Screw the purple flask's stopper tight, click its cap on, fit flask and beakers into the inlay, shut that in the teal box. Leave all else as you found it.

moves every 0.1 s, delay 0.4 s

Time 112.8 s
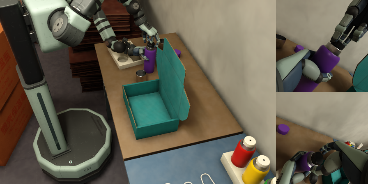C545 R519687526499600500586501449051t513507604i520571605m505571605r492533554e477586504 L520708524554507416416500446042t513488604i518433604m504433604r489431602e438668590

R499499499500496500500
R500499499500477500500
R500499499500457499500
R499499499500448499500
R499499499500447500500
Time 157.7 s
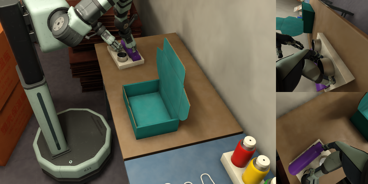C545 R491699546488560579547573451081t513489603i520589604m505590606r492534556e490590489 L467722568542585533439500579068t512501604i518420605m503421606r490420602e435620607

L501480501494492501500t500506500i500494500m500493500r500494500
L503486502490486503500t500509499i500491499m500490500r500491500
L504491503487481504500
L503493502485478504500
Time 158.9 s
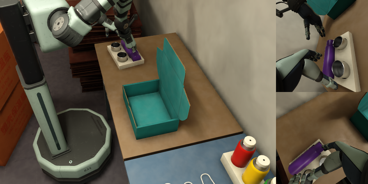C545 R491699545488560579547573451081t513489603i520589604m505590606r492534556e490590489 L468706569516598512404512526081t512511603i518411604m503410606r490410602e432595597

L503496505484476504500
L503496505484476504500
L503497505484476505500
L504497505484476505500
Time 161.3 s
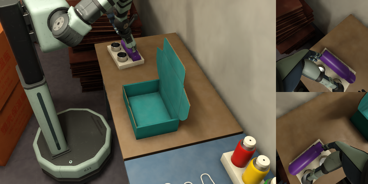C545 R491699546488560579547573451081t513489603i520589604m505590606r492534556e490590489 L477699578548561436503427432081t512511603i518411604m503410606r490410602e421590604

Lt527482502i501492497m500493499r500497499
Lt547456492i502479487m500485496r499490496
Lt545434475i504471480m500469486r497483492
Lt516425461i504476481m500470483r497479488
Lt489440466m501482489r497479484
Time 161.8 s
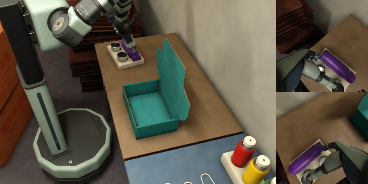C545 R491699546488560579547573451081t513489603i520589604m505590606r492534556e490590489 L477699578548561436503427432081t515509604i518410604m503410606r490410602e421590604

Li501495494m501492493r498486488
Lt487487492i500497496m500496495r499492492
Lt493496499i500498498r499497497
Rt504502501i500502499 Lm500498498
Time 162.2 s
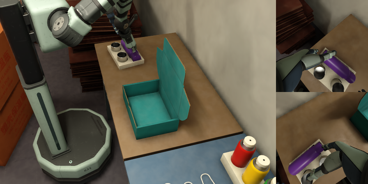C545 R491699545488560579547573451081t513489603i520589604m505590606r492534556e490590489 L477699578548561436503427432044t565436577i522383586m503377592r487390592e421590604

Rt527518502i500508497m500507499r500499505 Lt498499500
Rt547544492i501521488m499516496r499507528 Li500499498
Rt545567475i502529480m499527489r496542545
Rt516576461i502524481m498530483r494579527 Li500501500
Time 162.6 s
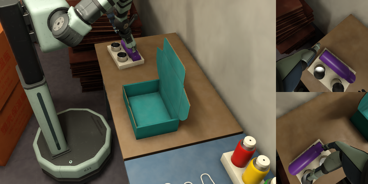C545 R491699545488560579547573451081t513489603i520589604m505590606r492534556e490590489 L477699578548561436503427432025t548414563i522380582m504372586r485379582e421590604

Rt489560466m499519488r495580497
Rm499510492r497550480
Rt489511494m500505495
Rt493504499i500501499r500506495
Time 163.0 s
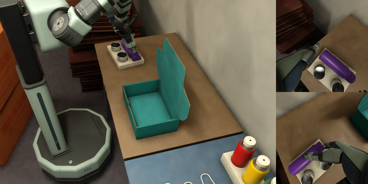C545 R491699545488560579547573451060t565540591i521612590m505612599r490553596e490590489 L477699578548561436503427432025t547413563i522379580m504371586r485378582e421590604

R500508499i500501499 L500508497
R500524499500499500500 L500524494500499500500
R499535500t498501499 L501535494
R499535502r500501498 L502535495
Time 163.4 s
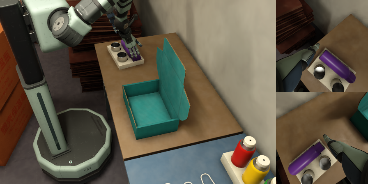C545 R491699545488560579547573451026t551585563i522620582m504628587r485620583e490590489 L477699578548561436503427432025t547413563i522380581m504371586r485378582e421590604

R498527502 L501527496
R496521503r500500499 L499522495
R496515504r500499501 L500515494
R496510505 L502509493
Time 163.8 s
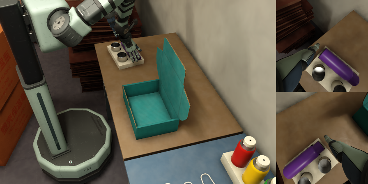C545 R491709546487560579547574451025t547587563i522621581m504629586r485622582e494601494 L478709576548561437504426432025t547413563i522380581m504371586r485378582e429600605

R497505506 L503504493
R497500507502500501500 L503501492499500499500
R496499507503500501500 L503499492498500498500
R496498508504500502500m499498502 L503499492497500498500
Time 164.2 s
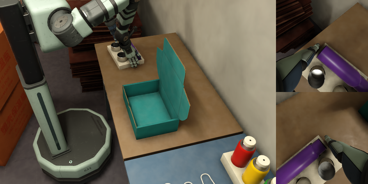C545 R491718547488560579547573451025t546587562i522621581m504629586r485622581e495607499 L478718574548560437504426432025t547413563i522380581m504371586r485378582e433606604

R495498508504500502500 L503498491496500499500i500501501
R495498509504500502500i500498502m498497503 L504498489496500499500i500501501m499501502
R495497509504499502500i500497503 L504497489496500498500i500501502m498502502
R495494508t499500500i500497503m498497503r500498503 L503494490
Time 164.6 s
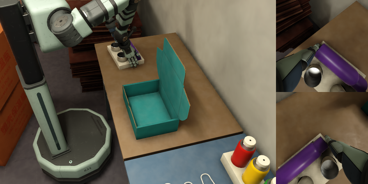C545 R489718550488559580547574452026t546587562i522621581m505630584r485622582e495608500 L480718572549559436503426433026t547413563i522379580m505370585r485378581e434607604

R495489507i501496505m498496506 L502489491m498503503
R495482506i501495506m498495507r500496505 L502483492m499504505
R495482506t501500501i501494507r500494507 L502483492i500504506m499505507r501505506
Rt500500501i501493508m499495507r501494508 Lm499506507
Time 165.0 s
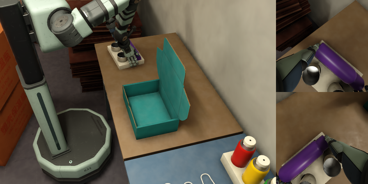C545 R489718552487558581546576453028t546587562i522624577m504631582r485625577e495608499 L480718570550558436503424435028t546413562i522376577m504368582r485375577e434607604

Rt501500501r501493509 Li501505507m499506507r501506508
Ri502493508m499494507r501494508 L503498492i501506507m499507508
Ri502493508 Lm499507508r501507508
R498491508t501500500i502494506m499494507r501494507 L504492491i501506507r501508510
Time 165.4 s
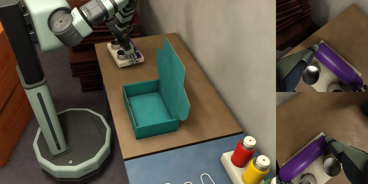C545 R489713551487557581546576454028t547587562i522624577m503632582r484625577e494604498 L480713570550557436503424435028t546413562i522376577m503368581r485375577e432603603

R500481510t499500500i501494507m499493507r501494507 L507482492i500507508m499508509r501509510
R503473511m499493507 L511474493r501510511
R505471512t500500499i501494507m499494506 L514471494i500508509m499508509r501509510
R508473514t499501500m499493507r501495505 L517473495r501510511
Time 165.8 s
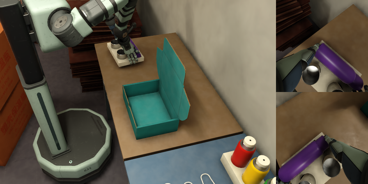C545 R489713551487558580546576453027t547587563i522622580m503631584r485624580e494603497 L480713571550558436503425434027t546413562i523377578m504369583r485375578e432602603

R513474517504497501500t498501500m499494505 L521474497496499498500i500508509m499508508r501511511
R518476519504496501500m499493506r501495505 L524476498496498498500
R522477521505495502500t501500500m500494505r501493506 L528477499496498498500
R523478522505495502500t501500500i501494507m499493505 L530479499496498498500i500508508m499507507r501511510
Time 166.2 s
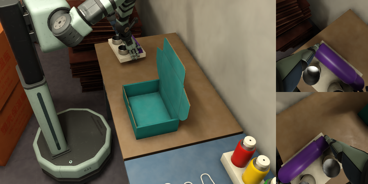C545 R493703552487558580546575453026t548587562i522621581m503630585r485623581e492595493 L483703572550558436503425434026t546413563i523378579m504370584r485376579e428595601

R523479522504494501500m499495503 L531480500496497497500
R523480521504494501500i501494506m499496503 L531480500496497497500r501511511
R523480521505494502500m499495503r501490510 L530480501496497497500r501511511
R517483519505495502500t501500500 L525483498496498497500
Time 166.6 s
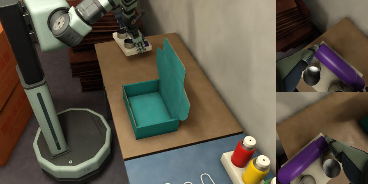C545 R503695556484558580547575455025t547587563i522621581m504630585r485622581e492592489 L492695576553559439507425434025t546413563i522379581m504371586r485378581e427591599

R505490514i501491509m499494505r501489511 L515490494
R495495510
Rt499500500m499495506r500489512
Ri500491509 Lm500506506
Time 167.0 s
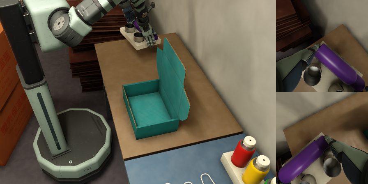C545 R515688562479558579550576458026t547587562i523622579m504629583r486623579e492592488 L503688581557558442511425435025t546413563i522380581m503372586r485378582e429591597

Rm499495507 B496498497
Ri500491509r500491510 Lm500505506 B486495488
Ri500491509m499494507r500490511 B472490475
Ri500490510 B459486462
